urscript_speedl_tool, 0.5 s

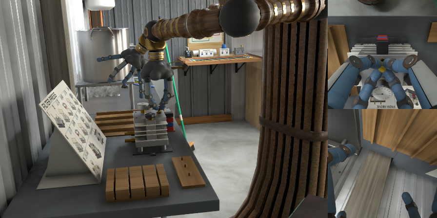R -240 286 1687, -64 77 0, -27 -22 -94, 150, tips 0 -85 179, 146 0 157, 0 85 179, -146 0 157. L -34 325 1297, 0 100 0, 79 0 -62, 10, tips 0 15 176, 15 0 176, -1 -15 176, -15 0 176. Base. Camera 484, -1 25 97, 100 4 0

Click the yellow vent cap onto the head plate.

speedl(in_tool([0.000, 0.000, 0.000, 0.00, 0.00, 0.00]), a=5) # right
rq_move(60) # right
set_thumb([0.000, 0.000, 0.000]) # right
set_index([0.000, 0.000, 0.000]) # right
set_middle([0.000, 0.000, 0.000]) # right
set_ring([0.000, 0.000, 0.000]) # right
speedl(in_tool([0.001, 0.001, 0.023, 0.00, 0.00, 0.00]), a=5) # left
rq_move(255) # left
set_thumb([0.000, 0.000, 0.000]) # left
set_index([0.000, 0.000, 0.000]) # left
set_middle([0.000, 0.000, 0.000]) # left
set_ring([0.000, 0.000, 0.000]) # left
set_base([0.000, 0.000, 0.000])
